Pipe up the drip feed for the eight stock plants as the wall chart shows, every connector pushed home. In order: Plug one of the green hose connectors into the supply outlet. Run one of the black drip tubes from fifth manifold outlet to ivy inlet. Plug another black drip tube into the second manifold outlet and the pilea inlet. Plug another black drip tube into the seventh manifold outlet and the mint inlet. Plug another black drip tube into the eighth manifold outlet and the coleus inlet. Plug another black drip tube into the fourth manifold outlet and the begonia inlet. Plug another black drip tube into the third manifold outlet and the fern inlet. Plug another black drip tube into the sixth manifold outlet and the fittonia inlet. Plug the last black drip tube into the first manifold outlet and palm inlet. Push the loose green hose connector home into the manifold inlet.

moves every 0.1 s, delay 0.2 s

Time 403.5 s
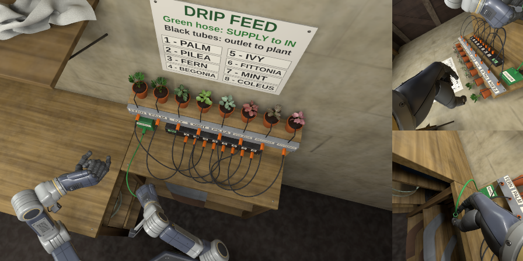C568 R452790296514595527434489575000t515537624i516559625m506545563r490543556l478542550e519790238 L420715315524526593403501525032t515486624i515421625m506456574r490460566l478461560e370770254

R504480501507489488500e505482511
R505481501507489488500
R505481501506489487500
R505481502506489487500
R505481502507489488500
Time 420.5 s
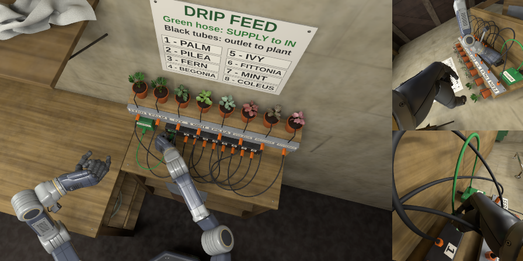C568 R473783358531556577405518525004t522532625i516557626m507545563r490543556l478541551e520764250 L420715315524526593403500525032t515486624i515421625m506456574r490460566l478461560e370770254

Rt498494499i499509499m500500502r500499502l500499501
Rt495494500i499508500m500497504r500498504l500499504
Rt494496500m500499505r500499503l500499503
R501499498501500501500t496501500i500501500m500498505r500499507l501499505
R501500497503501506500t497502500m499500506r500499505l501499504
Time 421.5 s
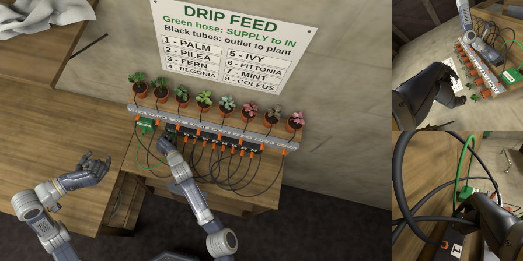C568 R473784357524556580404501528012t515528624i515566625m506543573r490540566l479539559e525771247 L420715315524526593403500525032t515486624i515421625m506456574r490460566l478461560e370770254

hold
hold
R501499498t500501500i500498500
Rt500505500i500495500
hold
Rt500504500i500495500
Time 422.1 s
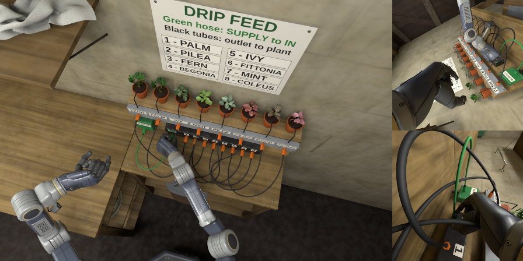C568 R473784356522556580404498528012t515528624i515565625m506544574r490540566l479539560e526774246 L420715315524526593403501525032t515486624i515421625m506456574r490460566l478461560e370770254

Ri501495500
Rt500499500i501495500
Ri501495500
Rt500503499i500497499
Rt501511498i501492497m500500499r500500499l500500499
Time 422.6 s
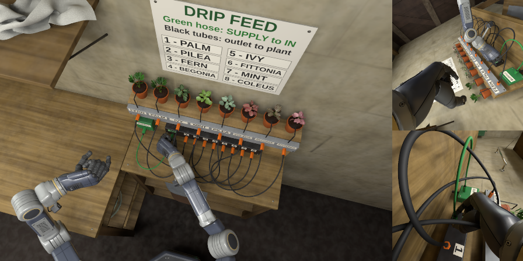C568 R473785356522556580404498528005t515531625i516558626m506544574r490540566l479539560e527774246 L420715315524526593403501525032t515486624i515421625m506456574r490460566l478461560e370770254

R501499499t501517495i502486494m500500497r500500497l501500497
Rt502519494i503483493
Rm500500497r500500497l501501497
Rm500500497r500500497l501501497
Rm500500497
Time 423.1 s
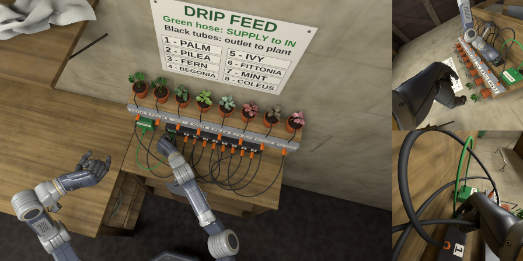C568 R473785356522556580404498528002t515533624i516556625m506544572r490540564l479539557e526774246 L420715315524526593403501525032t515486624i515421625m506456574r490460566l478461560e370770254

Rm500500497r500500497l500500498
hold
Rm500500497r500501497l500500498
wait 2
Rm500500497r500501498l500501499
hold
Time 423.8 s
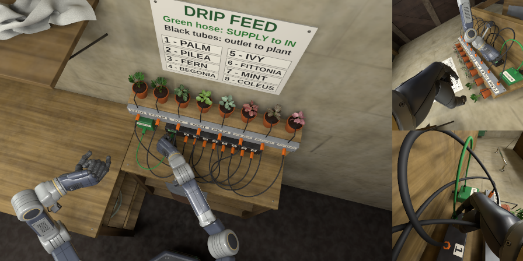C568 R473785356522556580404498528002t515533624i516556625m506544566r490541558l479540552e526774246 L420715315524526593403501525032t515486624i515421625m506456574r490460566l478461560e370770254

hold
R501499500499499501500m500501499r499501499l500501499
R501498500499497501500
hold
R501498501
hold
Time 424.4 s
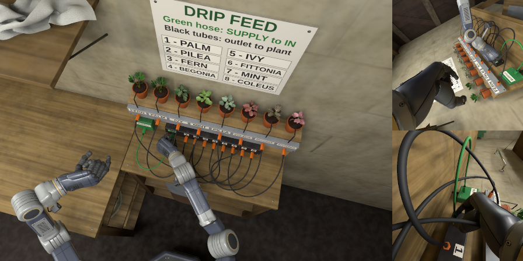C568 R473784356520557580403498526002t516533624i516556625m506545563r490542556l478542551e527773247 L420715315524526593403500525032t515486624i515421625m506456574r490460566l478461560e370770254

R501499500500500500500
hold
hold
R501499501t502527488i505474487m500499501r500501501l500500501
Rt504539480i508464478
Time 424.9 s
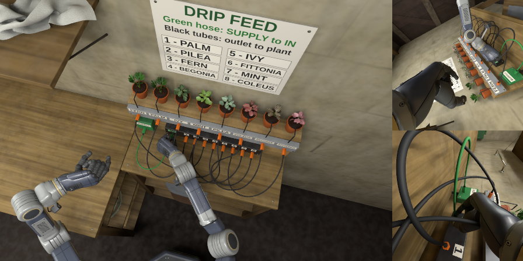C568 R473784357519557580403498525002t516534624i516556625m506545563r490542556l478542551e526773247 L420715315524526593403500525032t515486624i515421625m506456574r490460566l478461560e370770254

R502499503t504539479i508463476r500501500
R503499504m500500499l501500500
R505498505t504539479l501500499
R506499507i508462476
R506499509
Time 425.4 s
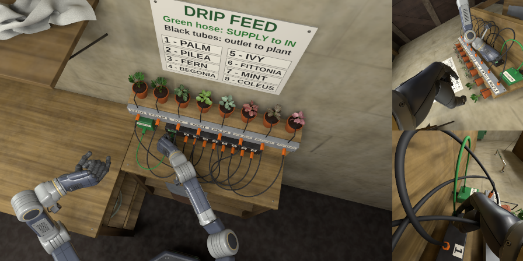C568 R473784357519557580403498525000t517535624i516556625m506544564r490543556l478542552e526772247 L420715314524526593403500525032t515486624i515421625m506456574r490460566l478461560e370770254

R507499511
R509499512
R510500513
hold
R507501509
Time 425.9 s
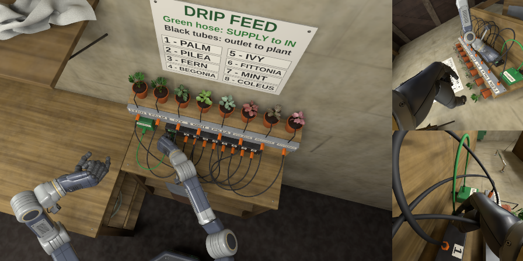C568 R473784358519558579403498525000t521535624i517556625m507545563r490543556l478542551e525771248 L420715314524526594403500525032t515486624i515421625m506456574r490460566l478461560e370770254

hold
hold
R504500503
R501499501
R500499499
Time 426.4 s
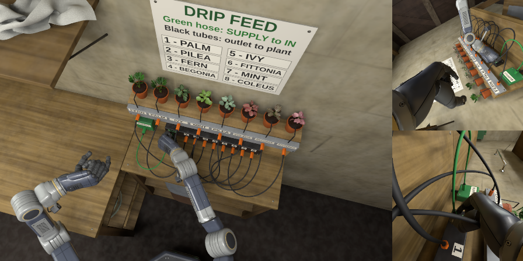C568 R474784360519558580403498525000t522535624i516555625m507545563r490543556l478542551e524770248 L420715314524526593403501525032t515486624i515421625m506456574r490460566l478461560e370770254

R500499497
R500499497 L500499498
hold
hold
hold
